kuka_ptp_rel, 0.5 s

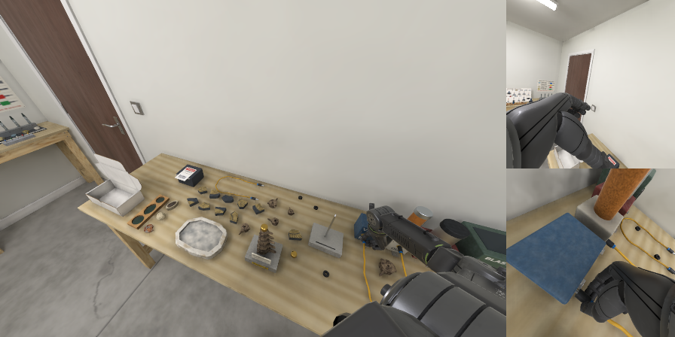R joints -19 59 5 69 50 -68 124, 279 -638 889, 35 18 -92, -68 -63 -38, 8, tips 11 28 104, 15 49 105, 4 47 105, -9 36 47, -19 35 43. L joints 113 74 -62 115 82 -64 87, 482 253 1574, 52 -68 -52, -86 -43 -29, 81, tips 13 10 103, 18 -89 104, 3 -89 105, -11 -90 102, -24 -88 86. Torso joints 914. Base. Head -24 38. Camera 129 -35 1597, 71 -32 -62, -41 -91 0

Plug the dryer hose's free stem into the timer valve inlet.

R: PTP_REL {A1 1.72, A2 -0.51, A3 -0.61, A4 -1.19, A5 -1.52, A6 1.47, A7 0.35}
R: GRIP(0.0)
R: SET_thumb({thumb_x 1.4, thumb_y 3.8, thumb_z -4.7})
R: SET_index({index_x -0.4, index_y -1.8, index_z -1.0})
R: SET_middle({middle_x 0.0, middle_y -2.0, middle_z -1.3})
L: PTP_REL {A1 -0.07, A2 -0.18, A3 -0.09, A4 -0.14, A5 -0.14, A6 0.05, A7 0.01}
SET_base({forward -0.2, left 0.1, turn_left -0.05})
